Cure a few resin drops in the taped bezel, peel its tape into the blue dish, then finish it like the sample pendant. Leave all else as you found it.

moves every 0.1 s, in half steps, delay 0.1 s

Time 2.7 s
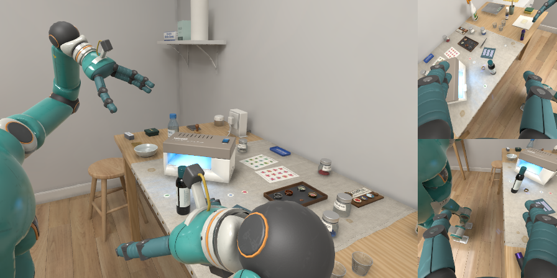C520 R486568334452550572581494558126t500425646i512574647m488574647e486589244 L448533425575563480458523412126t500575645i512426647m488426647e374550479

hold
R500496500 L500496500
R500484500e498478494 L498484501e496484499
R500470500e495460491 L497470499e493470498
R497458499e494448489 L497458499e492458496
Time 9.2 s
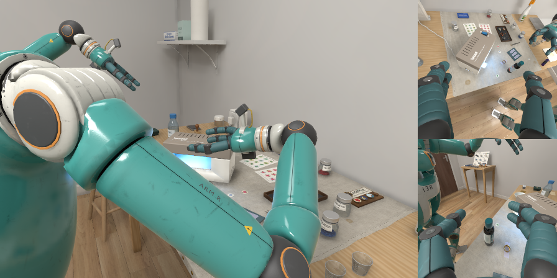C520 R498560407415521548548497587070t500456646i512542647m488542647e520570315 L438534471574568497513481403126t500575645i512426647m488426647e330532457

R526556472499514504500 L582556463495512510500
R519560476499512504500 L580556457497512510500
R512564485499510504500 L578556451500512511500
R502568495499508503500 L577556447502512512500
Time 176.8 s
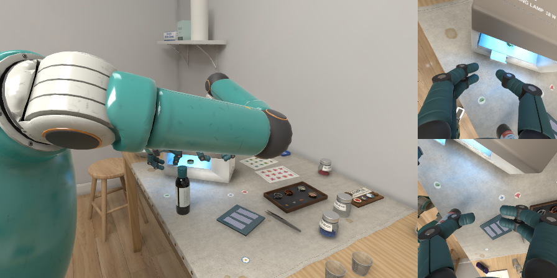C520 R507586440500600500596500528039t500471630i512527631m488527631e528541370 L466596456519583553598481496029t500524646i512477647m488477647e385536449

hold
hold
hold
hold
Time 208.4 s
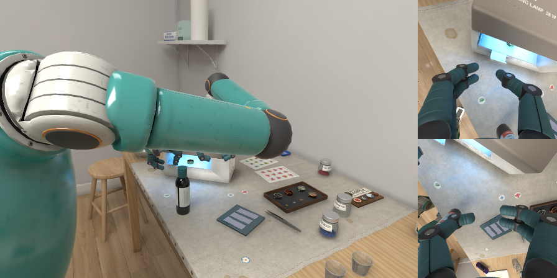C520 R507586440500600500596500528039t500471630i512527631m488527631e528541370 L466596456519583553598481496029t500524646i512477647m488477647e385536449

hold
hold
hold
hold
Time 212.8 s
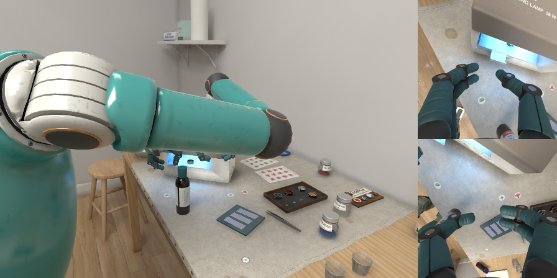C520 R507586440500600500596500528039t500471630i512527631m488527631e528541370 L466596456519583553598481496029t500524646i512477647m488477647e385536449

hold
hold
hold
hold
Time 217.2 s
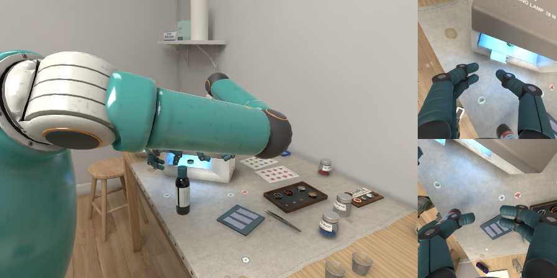C520 R507586440500600500596500528039t500471630i512527631m488527631e528541370 L466596456519583553598481496029t500524646i512477647m488477647e385536449

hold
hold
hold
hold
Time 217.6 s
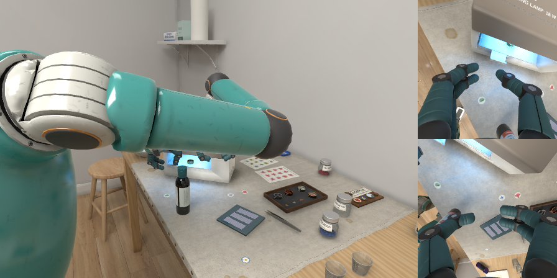C520 R507586440500600500596500528039t500471630i512527631m488527631e528541370 L466596456519583553598481496029t500524646i512477647m488477647e385536449

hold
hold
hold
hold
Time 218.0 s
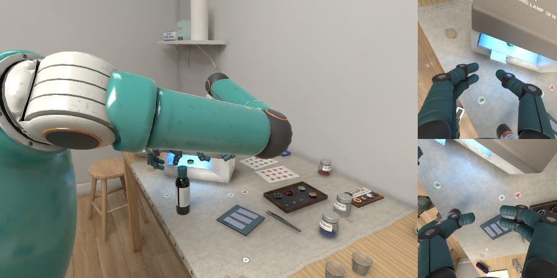C520 R507586440500600500596500528039t500471630i512527631m488527631e528541370 L466596456519583553598481496029t500524646i512477647m488477647e385536449

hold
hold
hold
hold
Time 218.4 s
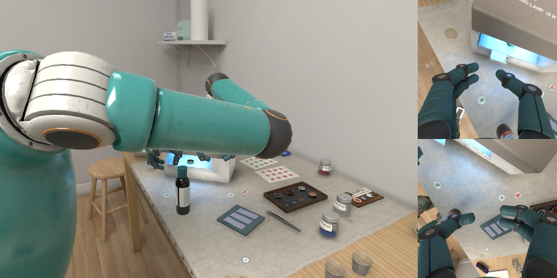C520 R507586440500600500596500528039t500471630i512527631m488527631e528541370 L466596456519583553598481496029t500524646i512477647m488477647e385536449

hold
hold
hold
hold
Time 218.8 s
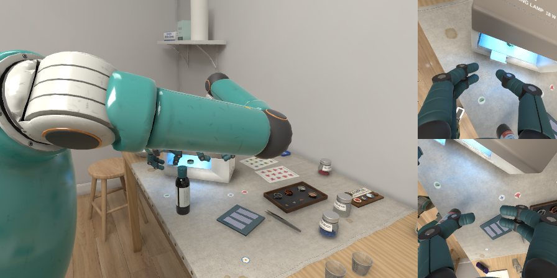C520 R507586440500600500596500528039t500471630i512527631m488527631e528541370 L466596456519583553598481496029t500524646i512477647m488477647e385536449

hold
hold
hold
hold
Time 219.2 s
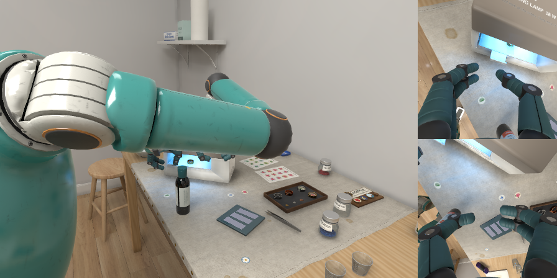C520 R507586440500600500596500528039t500471630i512527631m488527631e528541370 L466596456519583553598481496029t500524646i512477647m488477647e385536449

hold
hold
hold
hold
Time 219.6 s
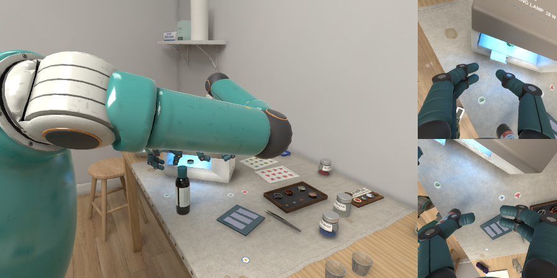C520 R507586440500600500596500528039t500471630i512527631m488527631e528541370 L466596456519583553598481496029t500524646i512477647m488477647e385536449

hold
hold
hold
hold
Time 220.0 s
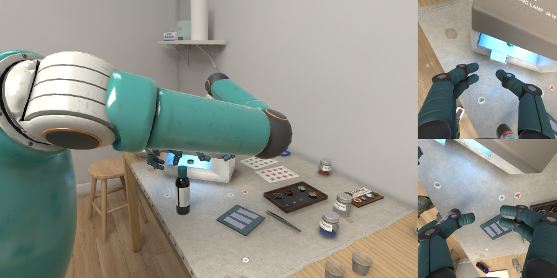C520 R507586440500600500596500528039t500471630i512527631m488527631e528541370 L466596456519583553598481496029t500524646i512477647m488477647e385536449

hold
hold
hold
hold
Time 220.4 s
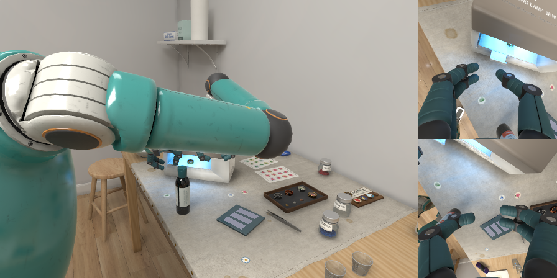C520 R507586440500600500596500528039t500471630i512527631m488527631e528541370 L466596456519583553598481496029t500524646i512477647m488477647e385536449

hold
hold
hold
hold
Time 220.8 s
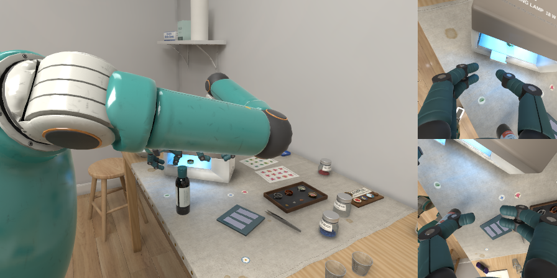C520 R507586440500600500596500528039t500471630i512527631m488527631e528541370 L466596456519583553598481496029t500524646i512477647m488477647e385536449

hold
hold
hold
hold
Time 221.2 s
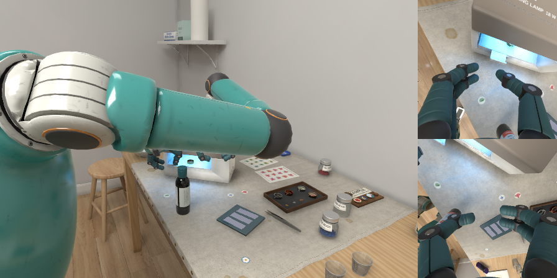C520 R507586440500600500596500528039t500471630i512527631m488527631e528541370 L466596456519583553598481496029t500524646i512477647m488477647e385536449

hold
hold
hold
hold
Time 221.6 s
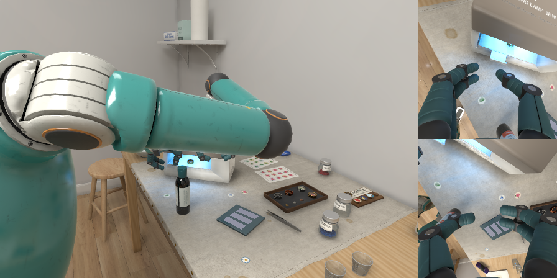C520 R507586440500600500596500528039t500471630i512527631m488527631e528541370 L466596456519583553598481496029t500524646i512477647m488477647e385536449

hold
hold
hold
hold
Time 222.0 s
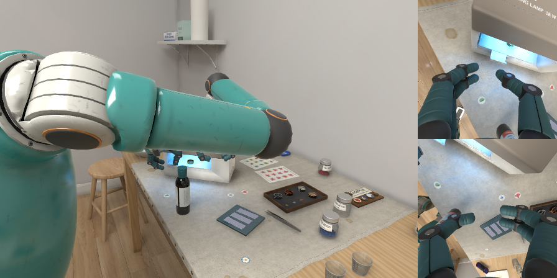C520 R507586440500600500596500528039t500471630i512527631m488527631e528541370 L466596456519583553598481496029t500524646i512477647m488477647e385536449

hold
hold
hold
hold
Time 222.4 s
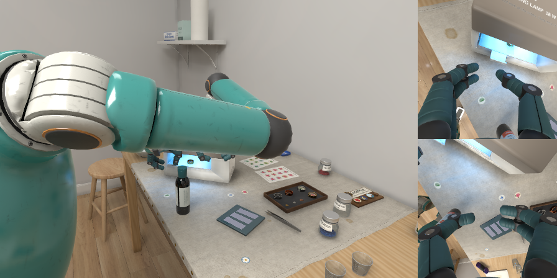C520 R507586440500600500596500528039t500471630i512527631m488527631e528541370 L466596456519583553598481496029t500524646i512477647m488477647e385536449

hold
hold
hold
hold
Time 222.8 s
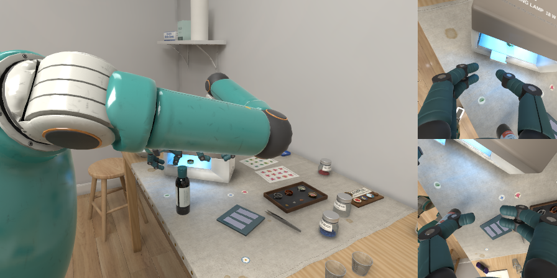C520 R507586440500600500596500528039t500471630i512527631m488527631e528541370 L466596456519583553598481496029t500524646i512477647m488477647e385536449

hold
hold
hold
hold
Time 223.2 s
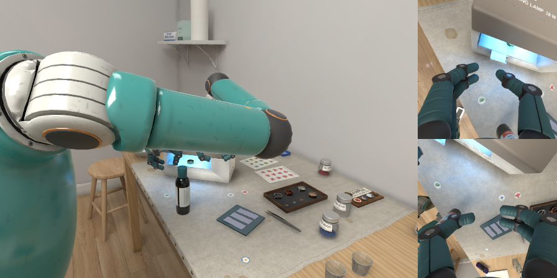C520 R507586440500600500596500528039t500471630i512527631m488527631e528541370 L466596456519583553598481496029t500524646i512477647m488477647e385536449

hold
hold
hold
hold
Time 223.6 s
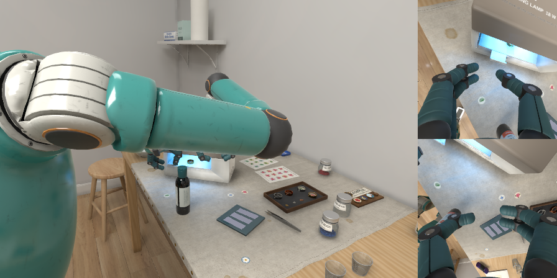C520 R507586440500600500596500528039t500471630i512527631m488527631e528541370 L466596456519583553598481496029t500524646i512477647m488477647e385536449

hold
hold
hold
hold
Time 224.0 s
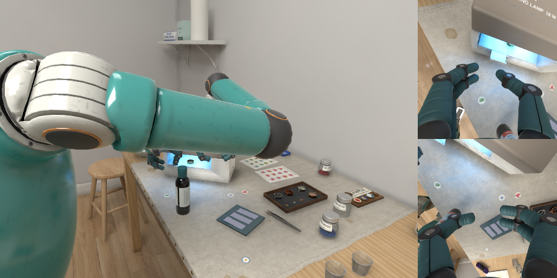C520 R507586440500600500596500528039t500471630i512527631m488527631e528541370 L466596456519583553598481496029t500524646i512477647m488477647e385536449

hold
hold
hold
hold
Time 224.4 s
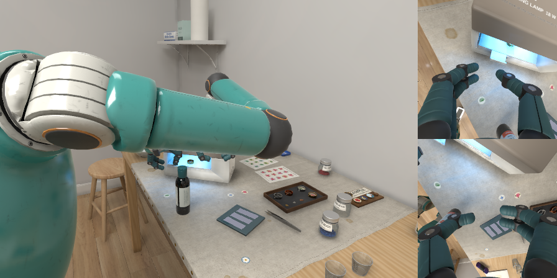C520 R507586440500600500596500528039t500471630i512527631m488527631e528541370 L466596456519583553598481496029t500524646i512477647m488477647e385536449

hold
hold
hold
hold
